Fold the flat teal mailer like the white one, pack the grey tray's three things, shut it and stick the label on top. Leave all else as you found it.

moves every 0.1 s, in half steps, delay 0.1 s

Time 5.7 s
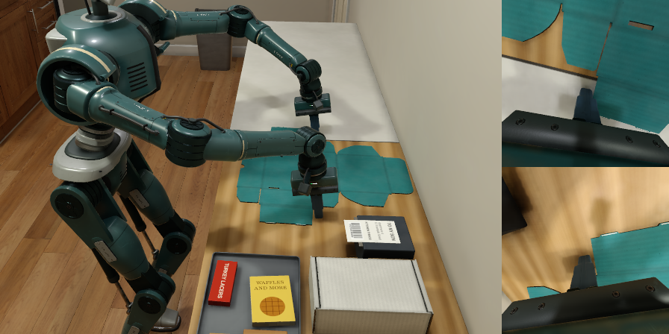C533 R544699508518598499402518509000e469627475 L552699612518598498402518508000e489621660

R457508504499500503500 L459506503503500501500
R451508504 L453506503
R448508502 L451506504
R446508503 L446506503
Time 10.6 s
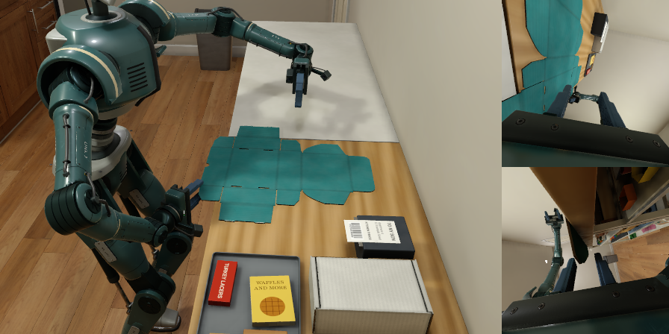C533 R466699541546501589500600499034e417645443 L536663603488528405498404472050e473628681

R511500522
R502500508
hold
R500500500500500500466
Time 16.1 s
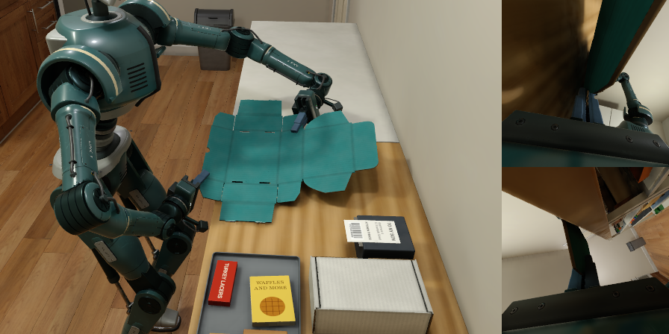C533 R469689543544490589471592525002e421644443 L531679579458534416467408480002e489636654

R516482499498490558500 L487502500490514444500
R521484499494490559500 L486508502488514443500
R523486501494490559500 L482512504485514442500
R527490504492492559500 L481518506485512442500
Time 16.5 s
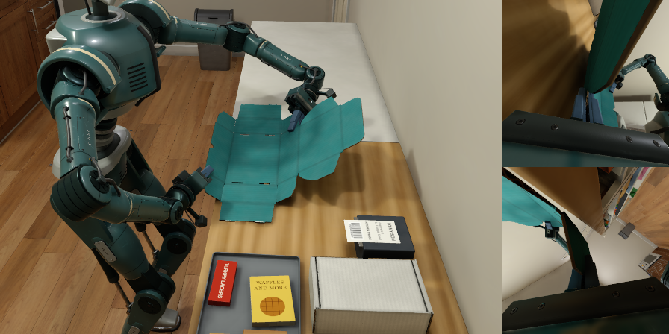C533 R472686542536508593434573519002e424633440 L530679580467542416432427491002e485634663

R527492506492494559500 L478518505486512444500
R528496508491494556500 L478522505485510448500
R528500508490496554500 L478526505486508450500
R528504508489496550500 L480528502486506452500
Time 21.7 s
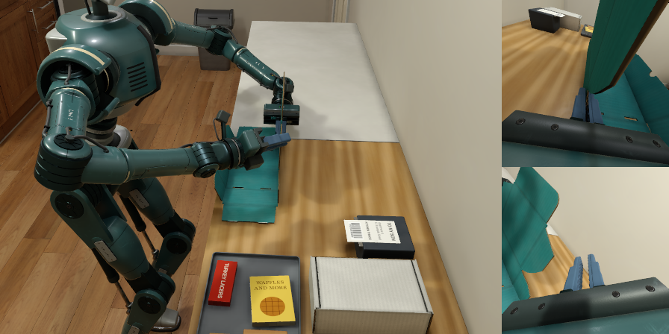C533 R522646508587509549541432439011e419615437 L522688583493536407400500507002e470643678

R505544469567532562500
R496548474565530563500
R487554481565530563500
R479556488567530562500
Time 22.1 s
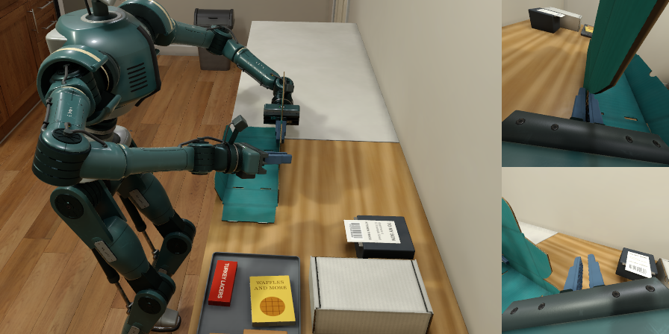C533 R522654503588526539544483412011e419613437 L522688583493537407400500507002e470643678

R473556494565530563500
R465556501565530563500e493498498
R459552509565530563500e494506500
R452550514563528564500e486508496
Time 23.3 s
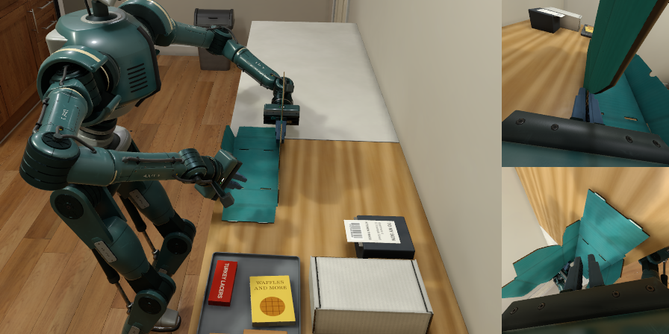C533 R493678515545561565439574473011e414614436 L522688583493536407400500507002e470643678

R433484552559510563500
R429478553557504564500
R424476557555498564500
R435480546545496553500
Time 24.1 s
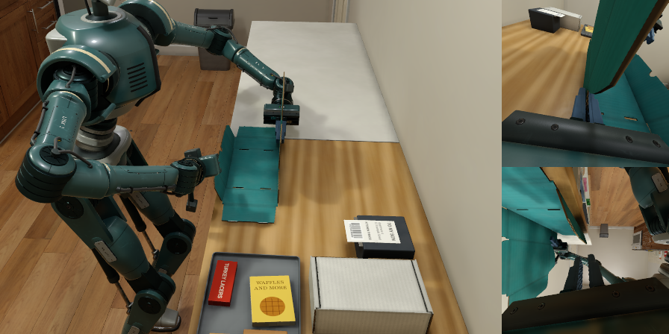C533 R471672531514537592403525504011e411621436 L522688583493536407400500507002e470643678

hold
R490518495500500494500 L501500502502502499500
R478536490502500487500
R480554490501500485500 L500498500499500498500
R492564490499500485500 L500496500497500499500
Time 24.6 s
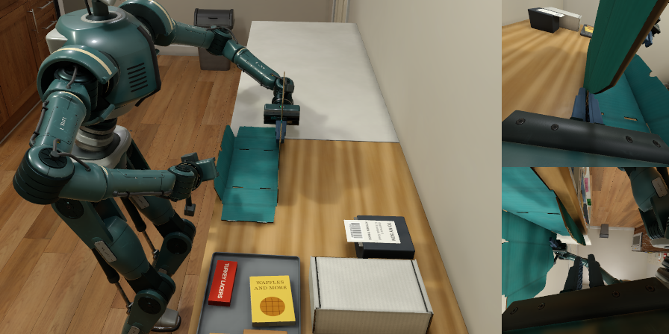C533 R468677530516535592405531505011e409623436 L522688583493536407400500508002e470643678

R508562493e515534506 L501498502
R518552496497500497500e517536507 L501498502497500499500
R523538499e520532508
R525526498498500501505e517524507 L500498500497500499500
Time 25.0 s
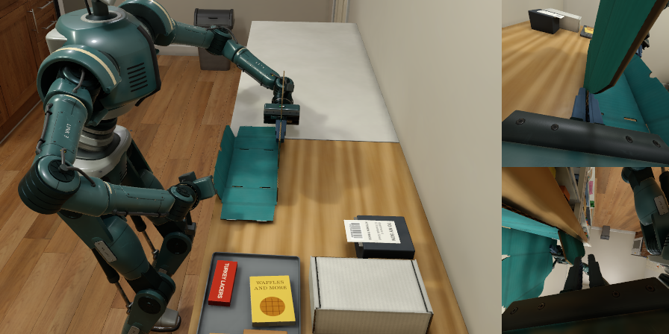C533 R470689529518535592407536504011e413630437 L522687583493535407400500507002e469643679

R526508496e512514504
R527496498500500500516e509510503 L500500500
R527490504e509510503
R525490511500500500515e512512504
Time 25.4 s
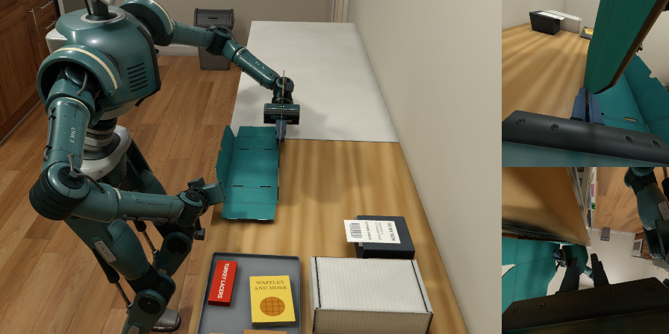C533 R475691528517535592407535504025e415632438 L522687583494535406400500507002e469643679

R521492520e515514506
R517494526500500500513e515518508
R513496534e516522510
R514496535501500502500e518522511
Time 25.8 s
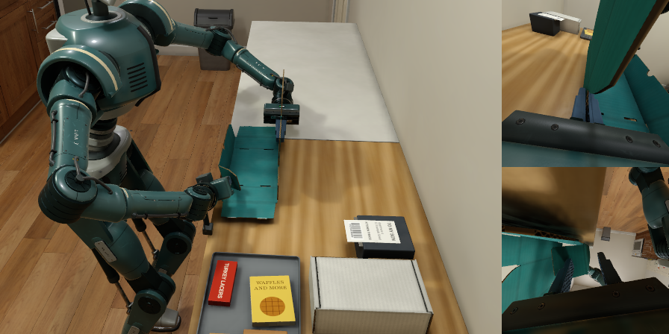C533 R480689532517535592406535504049e418635439 L522687583493534406400500507002e469644679

R520498536502500518500e532522515
R528498533504502537491e546518519
R525502532502502546500
R514504529502502544482
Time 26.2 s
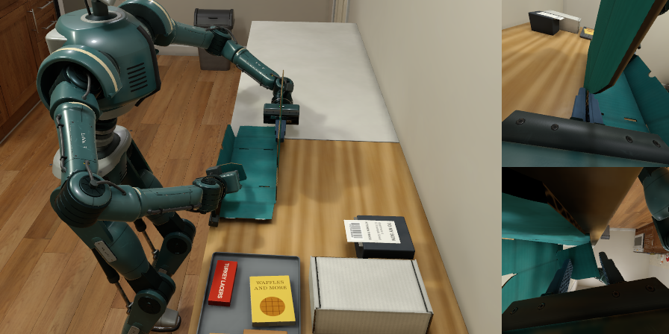C533 R484689540511537592402518505043e427640443 L522687583493535406400500508002e469643679

R505502528503502528500
R496502527501502510486
R492502521
R493500517499500498490
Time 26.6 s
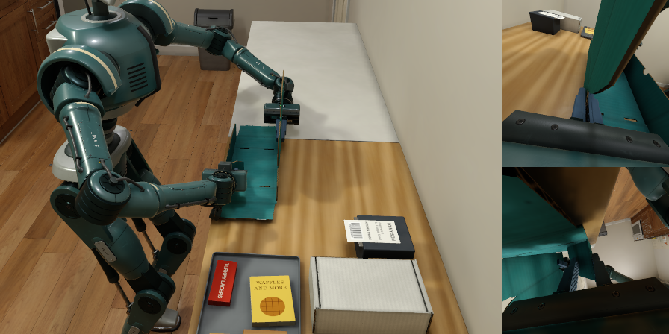C533 R485689545506538592400501506019e431641445 L522687584493535407400501507002e469643679

R494500513500500500491
R496500508
R499500503502500499497
R499500503
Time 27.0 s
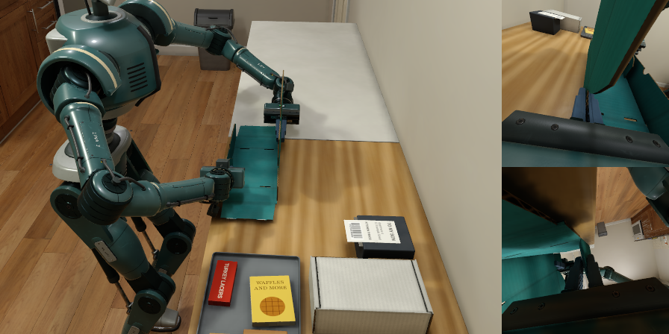C533 R483689547506538592400501506008e432641446 L522687584493535407400501507002e469643679

hold
hold
R500500500499498498500
hold
R498500501500498500505
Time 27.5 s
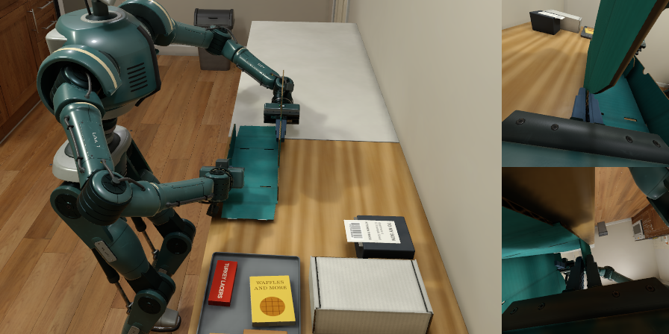C533 R484689547506538592400501506007e432641446 L522687584494535407400501507002e469643679

hold
R501500502500498500531
R504500499
R506500494
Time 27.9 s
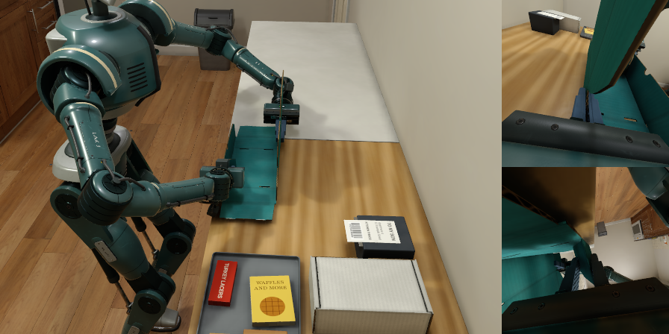C533 R484689547506537593400501505026e432641446 L522687583493535407400500508002e469643679

R510500486
R513498477501500496500
R506494460498500480500
R496488444497500465494
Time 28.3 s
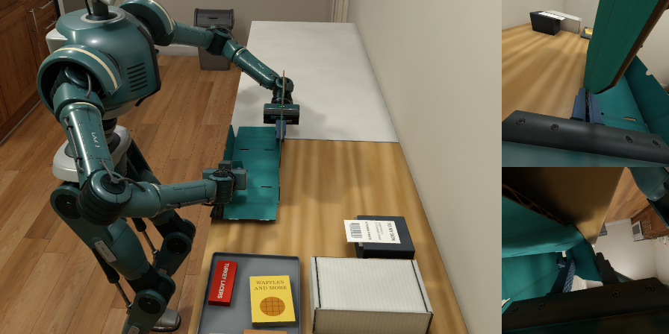C533 R486689542508537592400507505040e429640445 L522687583494535406400500507002e469643679

R488482437498498469495
R491478434499498485476
R514478428502500518500
R541482421504502543500e523476499
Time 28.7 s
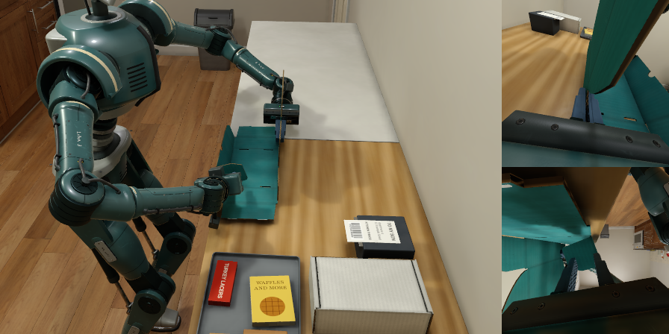C533 R485685528511537592401516505021e420636440 L521687583493535406400500507002e469643679

R576492424504502537500e549498514
R600504438501500515500e564528529
R610512456e573546543
R613512471e583544555
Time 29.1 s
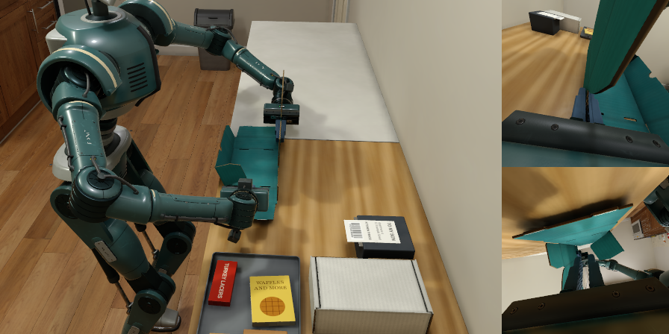C533 R501684515505537593400500505011e429637443 L522687583493535406400500507002e469643679

R612514489e587540566
R602514504
R568516528
R533514550
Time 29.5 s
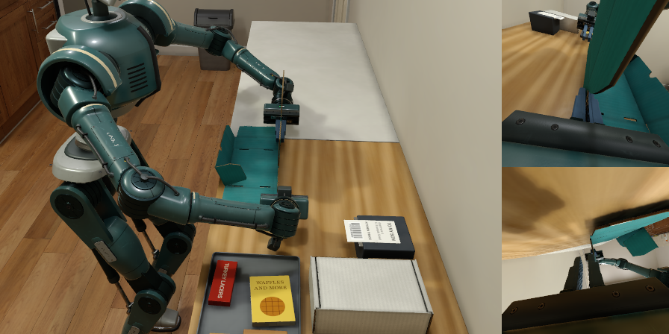C533 R523687514505537593400500505011e446645456 L522687583493535406400500507002e469644679

R505514559501502502500
R489510556501502502505
R478504535
R473500513498500501512
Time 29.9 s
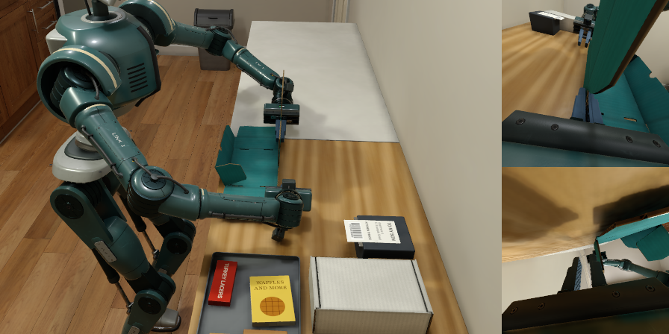C533 R524689525505537593400499506016e450648461 L522687583493535406400500507002e469644679

R473500509
R475500514500500500515
R480502523
R484502528500500500513
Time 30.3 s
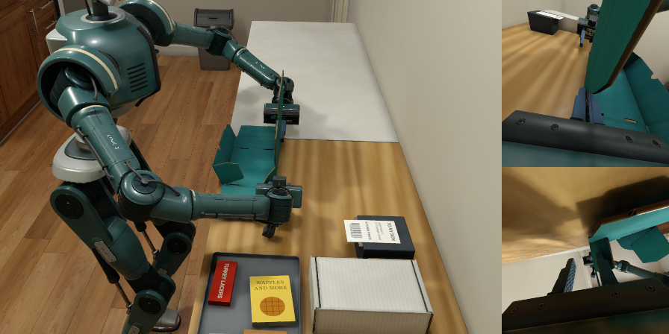C533 R518689527505538592400499506040e446648457 L521687583492535407400500509002e469644679

R488502535
R491502537
R490500539e506500504
R488500535501500502491e505498503
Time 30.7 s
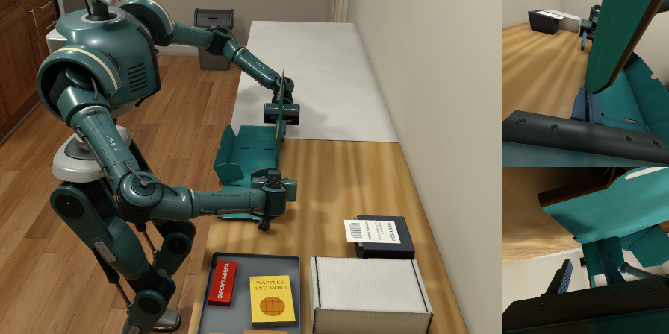C533 R516689534505538592400499506050e445649457 L522687583492535407400500508002e469643679

R496500533
R504502530500500500479
R507500527
R510500524502500499486
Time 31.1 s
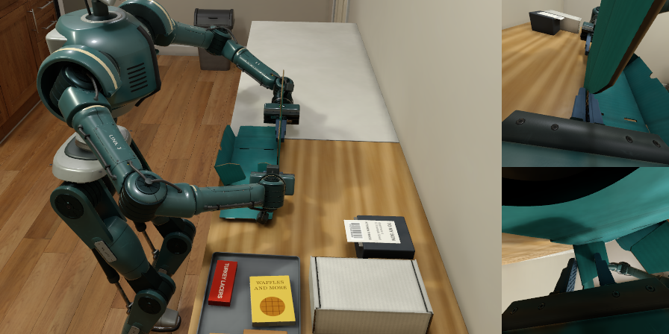C533 R515689541504538592400498505029e446649459 L522687583493535406400500507002e469643679

R510502518
R509502516500500500490
R509500510500500500490
R506500506500500500500
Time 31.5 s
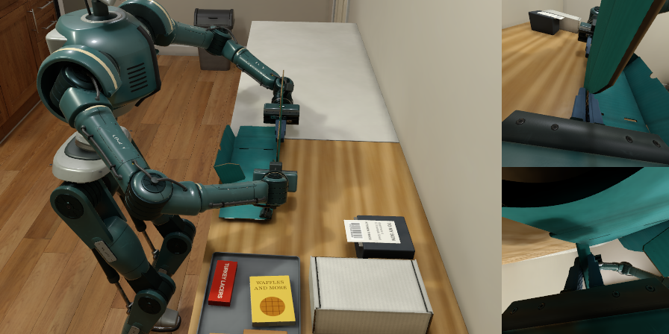C533 R517689545504537593400498506008e449650461 L522687583493535407400500508002e469643679

hold
R501500504500500500527
R498500501
R494498496
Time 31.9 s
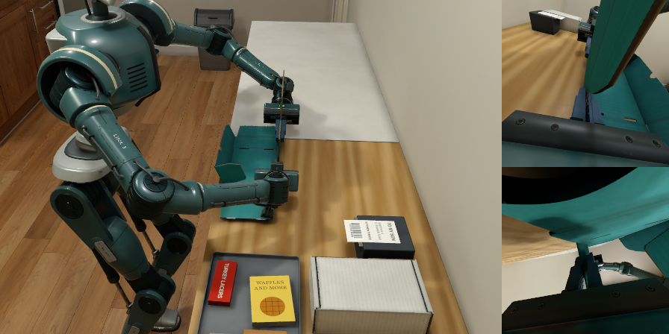C533 R518689545504537593400498505013e450650462 L522687584493535407400500507002e469643679

R488492468
R484482444
R486476427
R490478430
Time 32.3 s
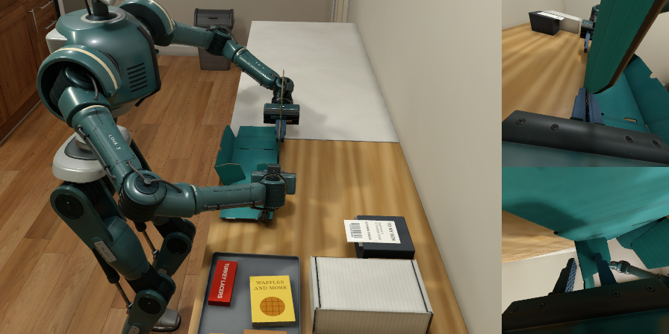C533 R515686535505537593400498506035e445648456 L522687583493535406400500508002e469644679

R496486455500500500500e487482481
hold
hold
hold
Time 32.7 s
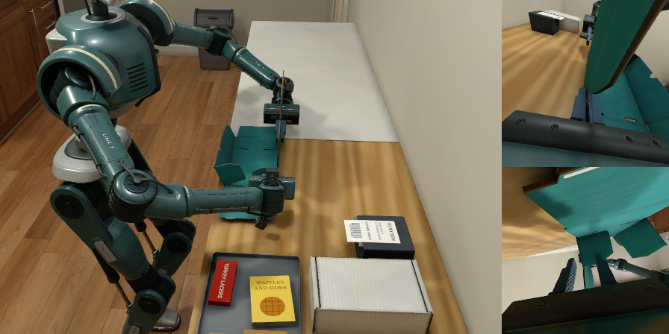C533 R514685530505537593400498506035e443646454 L522687583493535406400500508002e469644679

hold
hold
R472496473493500498540 L501498502496500499500
R442492445486502496540 L501496502494500500500
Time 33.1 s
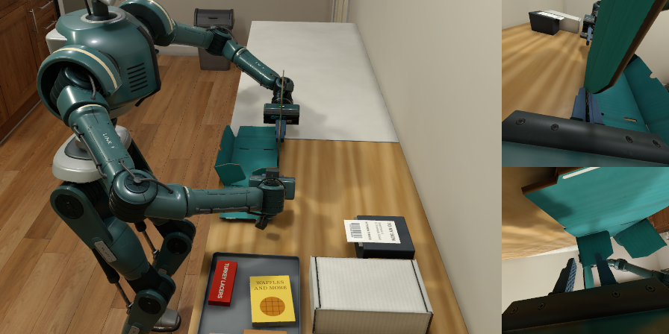C533 R513684528505539592400499505035e441645452 L522687583493534406400500507002e469644679

R423488424484502495540 L499494503491500499500
R414484419481500494540 L499492504489500499500
R411484415479500494540 L502494506487500500500
R411488415482500495537 L502496506487500500500
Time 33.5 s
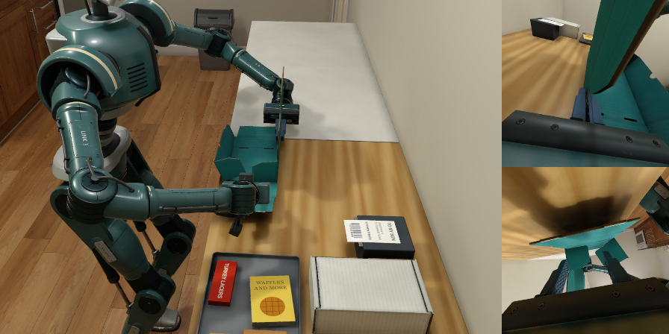C533 R498682513508549587400504507067e427638443 L522686584493529404400500507002e468645679

R416502418484498497500 L499494504489500499500
R425522426487498498500 L501496502491500499500
R453554452 L501498502
R481576481498500501500
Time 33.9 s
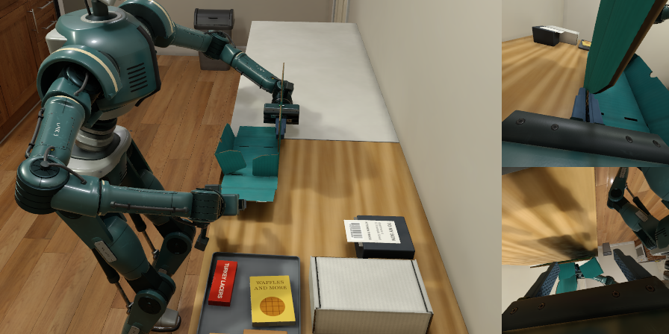C533 R481684497509558581400507506099e408627436 L522685585493522403400500507002e467647679

R497566503 L500500500498500501500
R501536510
R501514508
hold
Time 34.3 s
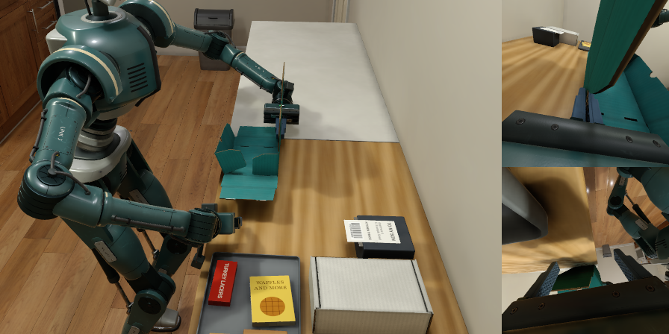C533 R480695497509558581400507506099e409631437 L522685585493522403400500508002e467647679

hold
hold
R503504535e513502502
R507510565
R505510568 L502502499499500498500
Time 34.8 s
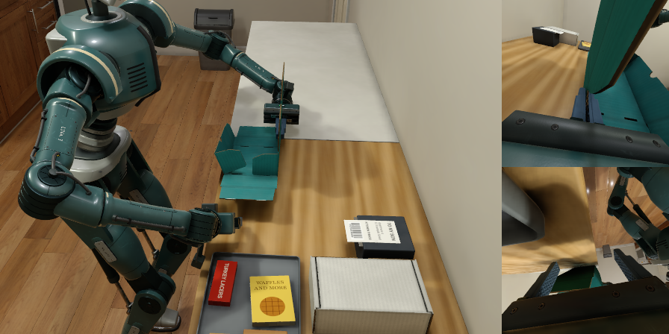C533 R480696500509558581400507506099e410631437 L522685585493522403400500508002e467647678

R504506549502500499500 L501502497502500499500
R501498529508500499500 L500504494510500499500
R501494515514500498500 L499508492516500497500
R501492508517500494500 L499510492518500496500
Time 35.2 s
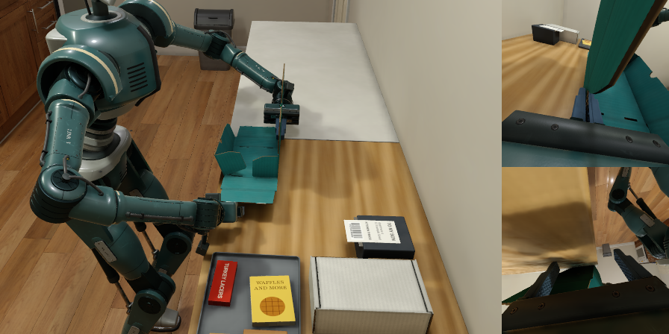C533 R481697511509557582400507506099e413634438 L522686584493525404400500508002e468646678

R501488508516500491500 L500512494518500498500
R499474509511500488500 L501508496
R496460512504500486500
R493454523500502487500
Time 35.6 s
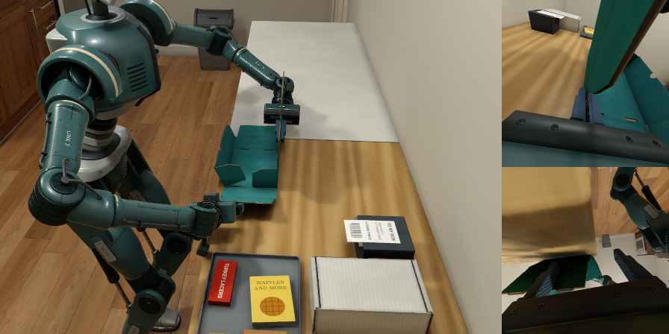C533 R481694513512547588401512507099e412635438 L522687583493536407400500508002e470643678

R496458539498506486503
R503468560492522475500
R510476568489534468500
R505482549494526477500
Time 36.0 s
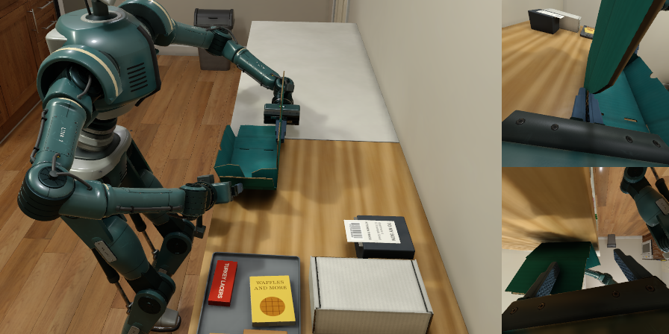C533 R481686521524547585404525514099e408631437 L522687583493536407400500508002e470644678

Re492508501
R501498502e486518502
Re487522504
Re487522504
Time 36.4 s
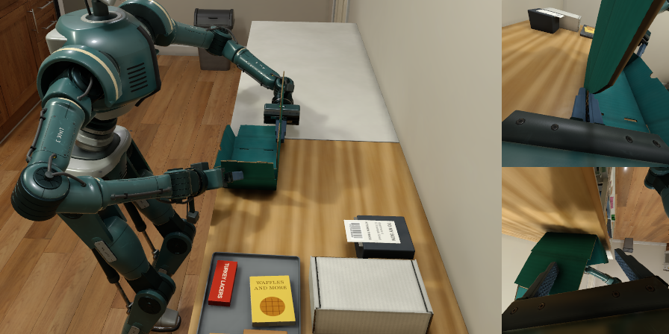C533 R481683527539546580409535524102e406632437 L522687583492536407400500508002e470643678

Re487524506
Re485526507
R501500502499500498500e486528509
Re484530509
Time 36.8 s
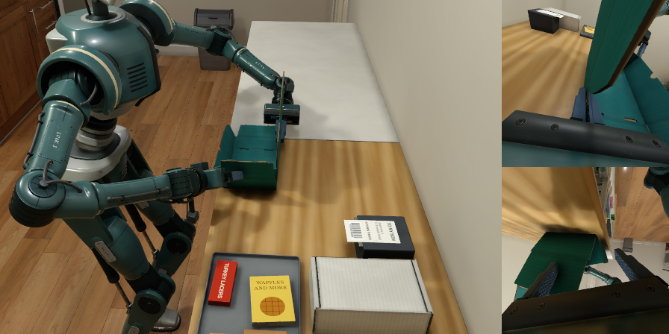C533 R481683527539546580409535524102e403637438 L522687583493536407400500508002e470643678

Re483534512
R500500500500498500500e482538514
Re481542519
Re478546522
